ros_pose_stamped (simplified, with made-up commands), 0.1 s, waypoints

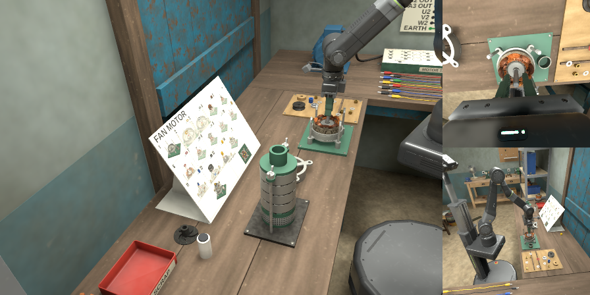R 406 176 128, 0 0 -100, 38 -92 0, 26. Base. Camera -145 1156 726, 63 -54 -56, -69 -72 -9
pose: {position: {x: 0.4056, y: 0.1756, z: 0.1285}, orientation: {x: 0.981, y: 0.194, z: 0.000, w: 0.001}}
gripper: {position: 0.0262}
base: {forward: 0.0000, left: 0.0000, turn_left: 0.000}

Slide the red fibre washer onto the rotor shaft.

pose: {position: {x: 0.4053, y: 0.1758, z: 0.1306}, orientation: {x: 0.981, y: 0.194, z: 0.001, w: 0.000}}
base: {forward: 0.0003, left: -0.0005, turn_left: 0.000}
